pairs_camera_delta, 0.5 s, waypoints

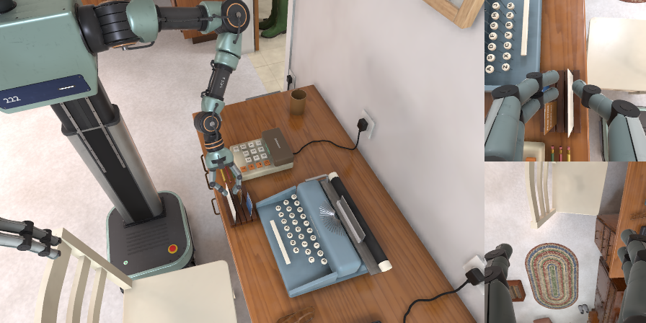R -371 152 513, 5 62 79, 96 -25 14, 126, tips 0 -75 146, 12 74 147, -12 74 147. L -41 94 1090, 28 91 32, -95 30 0, 16, tips 0 17 145, 12 -16 147, -12 -16 147. Camera 1068, -5 -62 -78

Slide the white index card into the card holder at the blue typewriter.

R: position x=-1 y=+0 z=+0 rotation rx=+0.0 ry=+0.1 rz=+0.0 | L: position x=-15 y=+0 z=+87 rotation rx=+0.5 ry=-2.2 rz=-1.5 grip=+1 thumb thumb_x=+0 thumb_y=+0 thumb_z=+0 index index_x=+0 index_y=+0 index_z=+0 middle middle_x=+0 middle_y=+0 middle_z=+0
